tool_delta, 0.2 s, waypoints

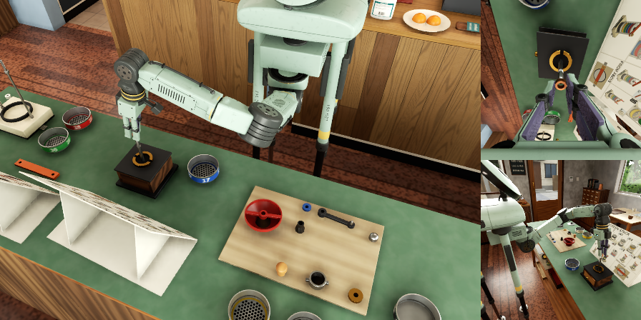R -339 795 856, -20 98 6, -29 0 -96, 19. Base. Camera 1812, -2 74 68, 100 2 0

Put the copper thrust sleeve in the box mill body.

R501500505500500500494 B500500500
